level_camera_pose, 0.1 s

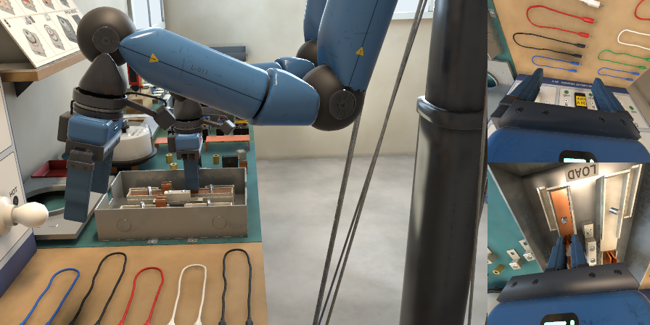R -128 412 996, 0 100 0, 0 0 -100, 14. L -229 273 618, -24 97 -5, 2 -5 -100, 94. Base. Camera 475, -1 35 94, 100 3 0
R468603499500600500500500400014 L443568404476597495502495400094 B500500500

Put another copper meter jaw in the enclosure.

R468604499500600500500500400000 L443568405
